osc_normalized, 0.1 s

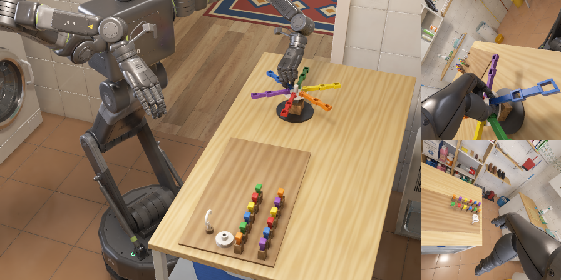R 431 -257 378, 0 0 -100, 100 0 0, 96, tips 15 -12 123, 21 106 124, 4 106 125, -13 107 122, -28 104 102. L 387 401 103, 22 -1 -98, -12 99 -3, 2, tips 9 -34 123, 16 -57 124, 7 -45 62, -10 -43 56, -22 -42 51. Base. Camera 1574 -1040 1352, -58 51 -63, 68 73 -3

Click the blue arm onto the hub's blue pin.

[0.003, 0.000, -0.001, 0.000, 0.000, 0.000, -1.00, 0.000, 0.000, 0.000, 0.000, 0.000, 0.000, 0.000, 0.000, 0.000, 0.000, 0.000, 0.000, 0.000, 0.000, 0.000, 0.000, 0.000, 0.000, 0.000, 0.000, 0.000, 1.00, 0.000, 0.000, 0.000, 0.000, 0.000, 0.000, 0.000, 0.000, 0.000, 0.000, 0.000, 0.000, 0.000, 0.000, 0.000, 0.000, 0.000, 0.000]
